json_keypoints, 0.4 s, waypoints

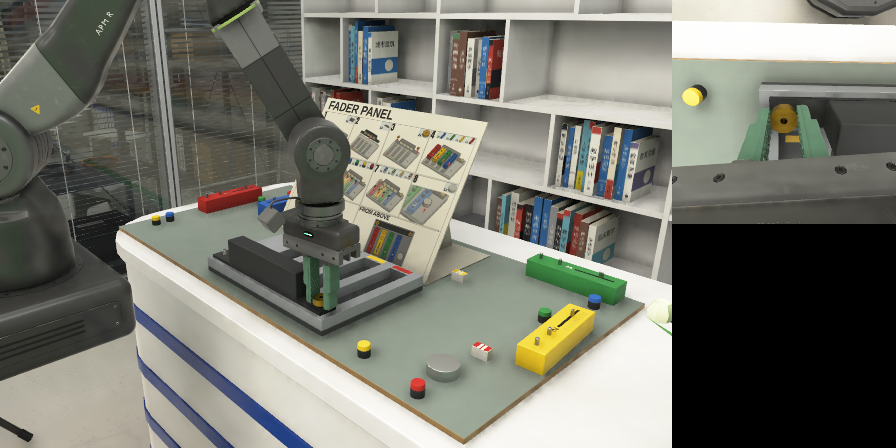R 393 -268 60, 0 0 -100, -11 99 0, 24. Base. Camera -119 -880 465, 62 70 -34, 75 -66 -1
{"arm": {"points": [393.1, -268.6, 179.8, 395.6, -290.4, 59.8, 390.8, -246.5, 59.8]}, "base": [0.0, 0.0, 0.000]}

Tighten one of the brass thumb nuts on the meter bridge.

{"arm": {"points": [392.2, -268.1, 180.5, 395.7, -295.6, 60.6, 389.8, -241.7, 60.4]}, "base": [0.0, 0.1, 0.001]}
